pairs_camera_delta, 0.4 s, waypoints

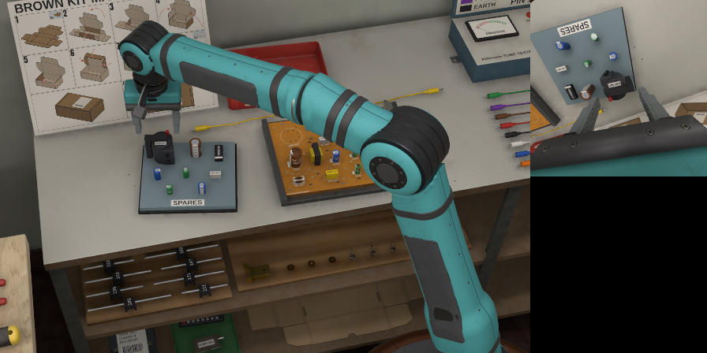R -227 -105 1862, -1 63 78, -100 2 -2, 69. Camera 2287, 1 -63 -77

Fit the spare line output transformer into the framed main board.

position x=+0 y=+31 z=+38
